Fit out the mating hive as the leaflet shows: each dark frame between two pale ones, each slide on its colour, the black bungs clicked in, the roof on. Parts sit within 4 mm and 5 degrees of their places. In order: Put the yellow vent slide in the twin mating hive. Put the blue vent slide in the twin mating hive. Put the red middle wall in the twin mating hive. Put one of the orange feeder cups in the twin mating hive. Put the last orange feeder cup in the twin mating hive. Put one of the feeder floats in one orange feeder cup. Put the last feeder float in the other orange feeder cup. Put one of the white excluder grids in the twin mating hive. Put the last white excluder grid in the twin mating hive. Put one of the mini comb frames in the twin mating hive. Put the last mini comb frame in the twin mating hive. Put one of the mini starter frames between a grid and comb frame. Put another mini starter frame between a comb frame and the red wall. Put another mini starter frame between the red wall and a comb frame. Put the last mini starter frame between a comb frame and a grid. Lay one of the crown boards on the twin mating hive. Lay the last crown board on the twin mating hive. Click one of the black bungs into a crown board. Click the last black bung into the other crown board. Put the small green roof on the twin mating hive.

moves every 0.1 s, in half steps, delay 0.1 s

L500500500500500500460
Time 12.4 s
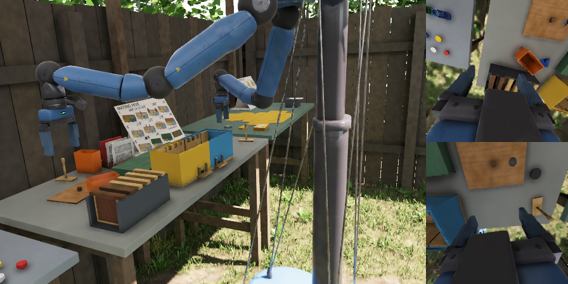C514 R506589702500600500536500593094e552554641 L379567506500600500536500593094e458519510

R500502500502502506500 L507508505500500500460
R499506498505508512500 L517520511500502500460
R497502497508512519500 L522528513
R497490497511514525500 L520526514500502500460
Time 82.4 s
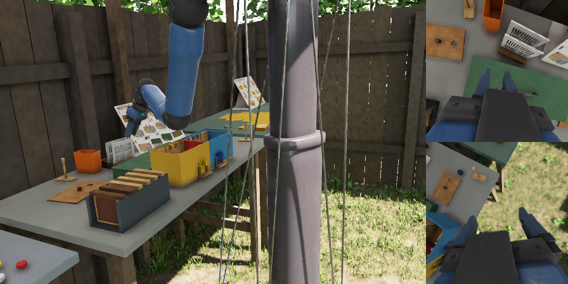C514 R575553674489585552598500522094e577558585 L400583619456589515534502594030e464552543

B523500511
B520500509
B517499508
B514500506
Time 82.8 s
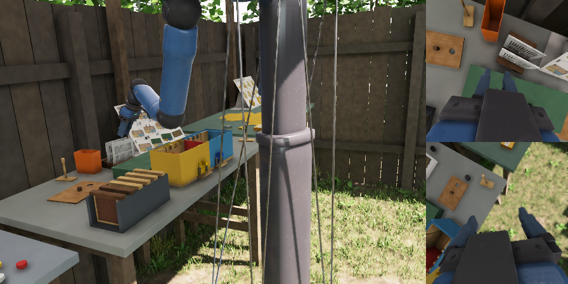C514 R564553684487585551597500525094e570558596 L391583624455589513531502595030e458552550

B510500504
B505500502
hold
hold
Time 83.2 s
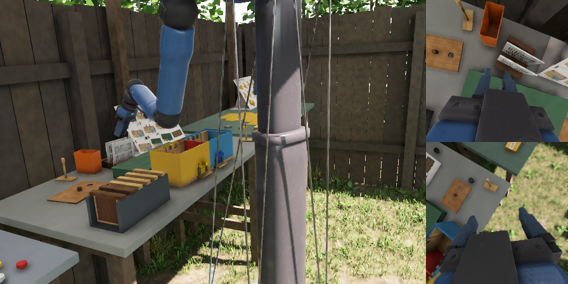C514 R560553689486585551596500526094e566558600 L388583626455589512530502595030e455552553

hold
hold
hold
hold
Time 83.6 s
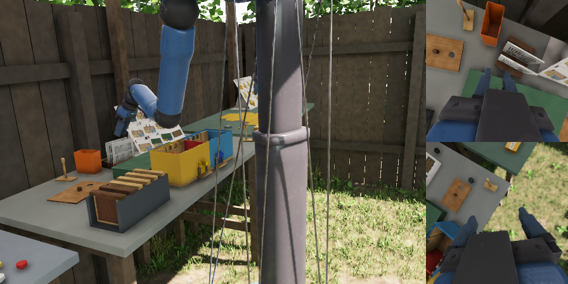C514 R560553688486585551596500526094e567558600 L388583625455588513530501595030e456552553

hold
hold
hold
L471500496
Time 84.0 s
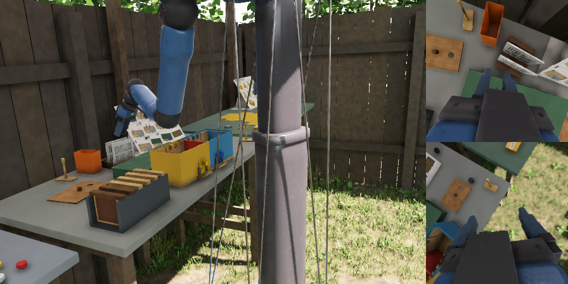C514 R560553689486585551596500526094e566558600 L388583625455589512530502595030e456552553

L437502493503502500500
L414506491
L402508489502504499500
L397506490
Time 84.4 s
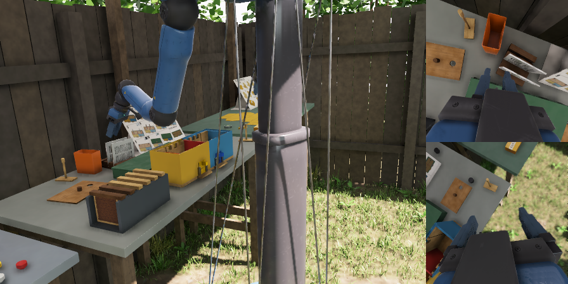C514 R560553688486585551596500526094e567558600 L376584624455588514530501595030e450550554

L397508490503502500500
L402514489503502500500
L409520488503502500500
L433526491
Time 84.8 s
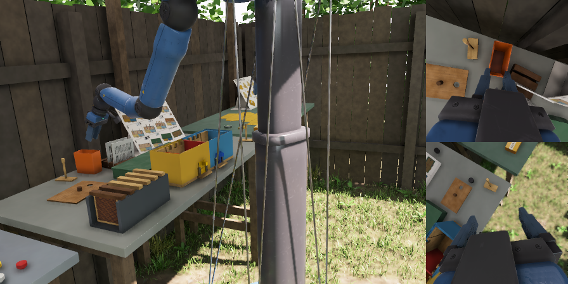C514 R560553688486585551596500526094e566558600 L354587622457589516533499595030e437542558

L459528495501502502500
L483518499501502502500
hold
L501498502
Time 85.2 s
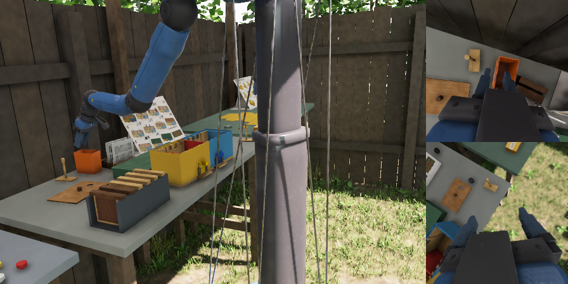C514 R560553688486585551596500526094e567558600 L343592621457588517534498594030e430537559

hold
hold
hold
hold
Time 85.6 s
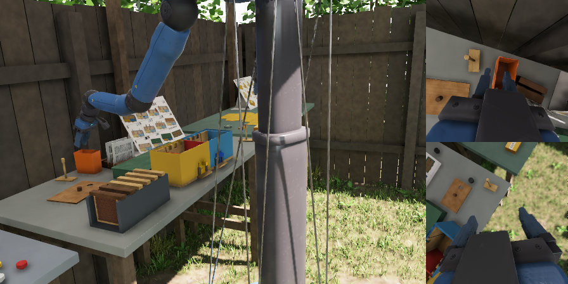C514 R560553688486585551596500526094e567558600 L343592622456588518534498594030e430537560

hold
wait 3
L501520502
L501542504500502500500
L500548503
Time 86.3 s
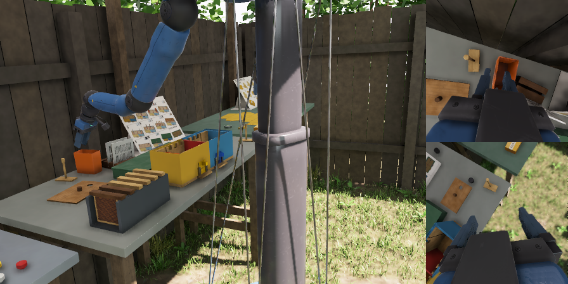C514 R560553688486585551596500526094e567558600 L343594622456588518534498594030e430537560

L500544500
L502534499
L502522499
L500510500
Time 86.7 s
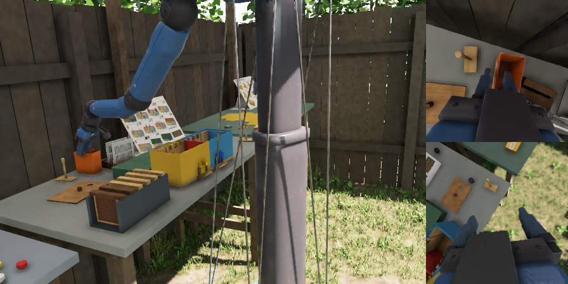C514 R560553688486585551596500526094e567558600 L344603622457588518535498594030e429536561

hold
hold
L500498500500500500470
hold
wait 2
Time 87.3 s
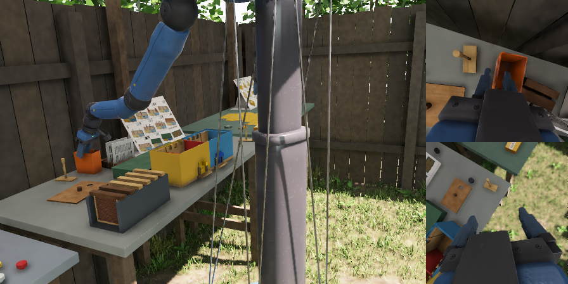C514 R560553688486585551596500526094e567558600 L344605622456588518535498594030e428536561

hold
L500500500
hold
hold
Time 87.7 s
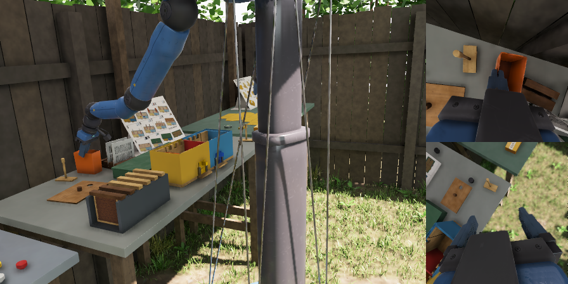C514 R560553688486585551596500526094e567558600 L344605622456588518535498594002e428535561

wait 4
L500502500
hold
hold
L502478499
L503454497500502500500
L503440497
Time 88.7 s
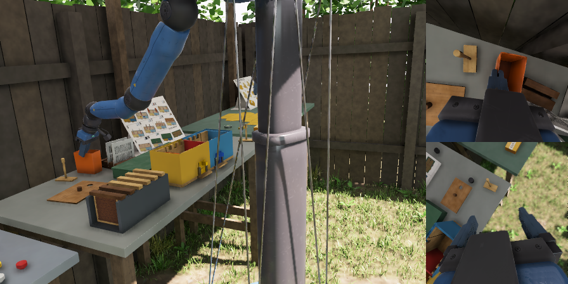C514 R560553688486585551596500526094e567558600 L344603622457588518535498594002e429536561

L508444494
L507464496
hold
hold
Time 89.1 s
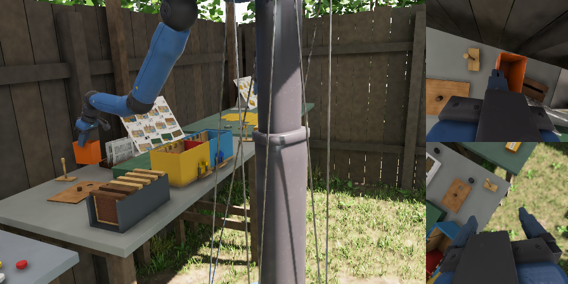C514 R560553688486585551596500526094e566558600 L345592621457588518536498593002e431539559

L498500501
hold
hold
R502494499 L502492499
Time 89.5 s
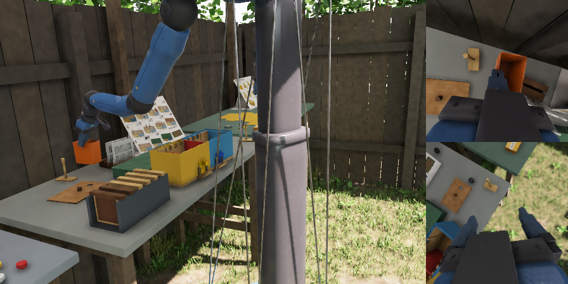C514 R560553689486585551596500526094e567558600 L345593621457588518535498593002e431538559

R502482499e500482500 L502480499e500482500
R500466500e500464497 L500466500e500464500
R500460500e500456497 L500458500e500456500
R500464497e500462497 L502464499e500462500
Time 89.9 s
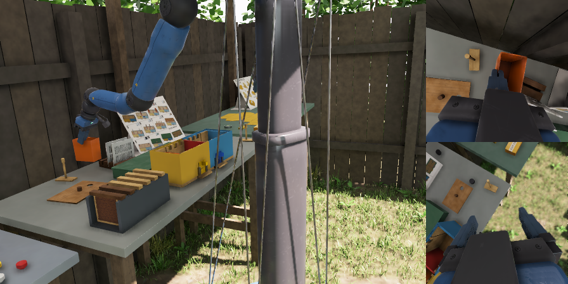C514 R560549689486585551596500526094e567554600 L345588622457588518535498593002e431535559

R502476499e500474497 L502476499e500474500
hold
R500498500 L500498500
hold
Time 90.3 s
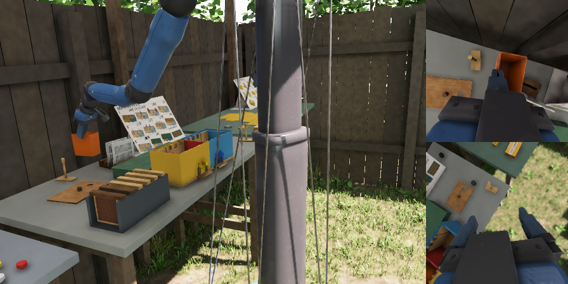C514 R560544688486585551596500526094e567548600 L345583621457588518535498593002e431529559

hold
hold
B501500501
B505499504
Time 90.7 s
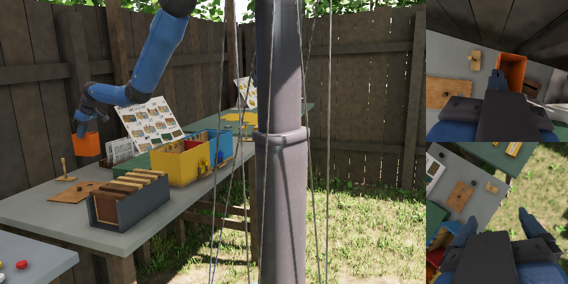C514 R560544688486585551596500526094e566548600 L345583621457588518535498593002e431529559

L500498500 B509499508
B509499508
hold
hold
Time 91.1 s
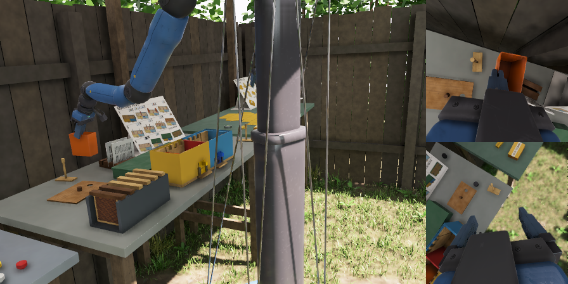C514 R556543691485585551596500528094e564548603 L342583620456588517534498594002e429529560

hold
hold
hold
hold
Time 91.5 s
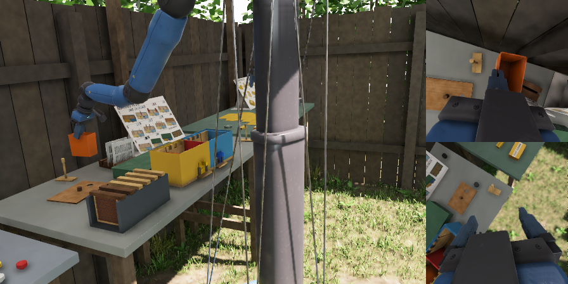C514 R556543692485585551596500528094e564548603 L342583621456588517534498594002e429529560

hold
hold
hold
hold
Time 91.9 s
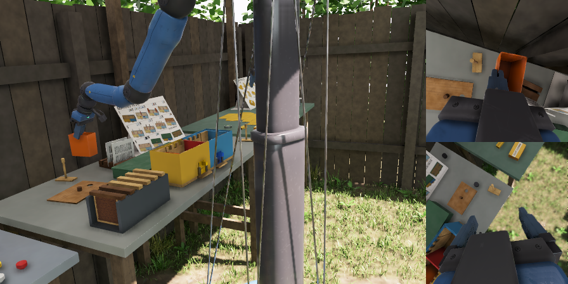C514 R556544692485585551596500528094e564548603 L342583621456588517534498594002e429529560

L509466498
L517438499500502500500
L537428503500504500500
L559430508500504500500
